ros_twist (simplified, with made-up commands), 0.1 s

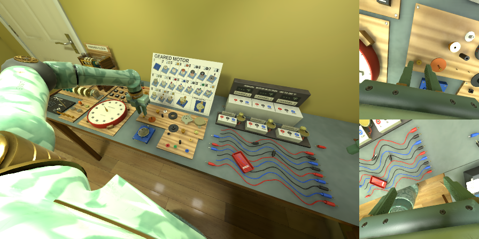R 519 -355 232, 0 0 -100, 0 -100 0, 110. L 470 469 43, 0 0 -100, 17 -98 0, 28. Base. Camera 148 39 529, 58 33 -74, 49 -87 0

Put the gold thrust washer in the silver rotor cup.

right_twist: {linear: {x: 0.000, y: 0.000, z: 0.000}, angular: {x: 0.00, y: 0.00, z: 0.00}}
right_gripper: {position: 0.110}
left_twist: {linear: {x: -0.008, y: 0.004, z: -0.054}, angular: {x: 0.00, y: 0.00, z: 0.00}}
left_gripper: {position: 0.028}
cmd_vel: {linear: {x: 0.000, y: 0.000}, angular: {z: 0.00}}
